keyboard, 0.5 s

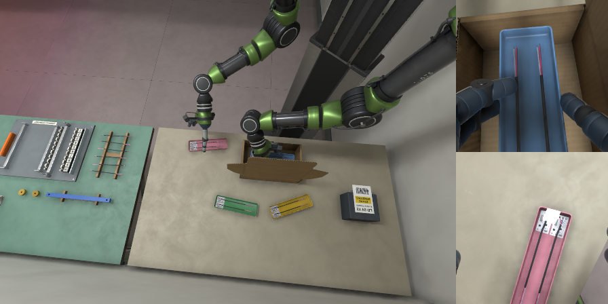R -144 874 407, -32 90 -30, -43 14 89, 126, tips 0 -75 146, 12 74 147, -12 74 147. L 199 889 304, 61 79 -6, -24 12 -96, 44, tips 0 33 146, 12 -21 145, -12 -34 146. Base. Camera 995, -1 94 35, 100 1 0

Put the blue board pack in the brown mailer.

L> d1 f57 x16 index 0 -2 0 middle 0 1 1
